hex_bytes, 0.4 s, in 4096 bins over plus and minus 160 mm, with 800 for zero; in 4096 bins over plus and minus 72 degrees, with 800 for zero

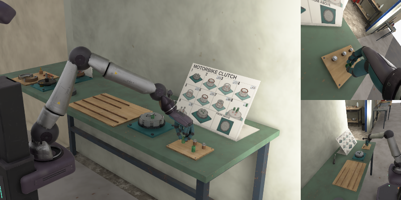R 148 739 1474, 0 100 0, 96 0 -26, 9, tips 15 34 124, 24 56 125, 6 59 125, -10 42 58, -22 41 52. Base. Camera 787, 0 36 93, 100 0 0

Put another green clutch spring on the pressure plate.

A425C766D7FF800807FFF8008008008008008008008008007FE80F7F17FC8007F4800800800
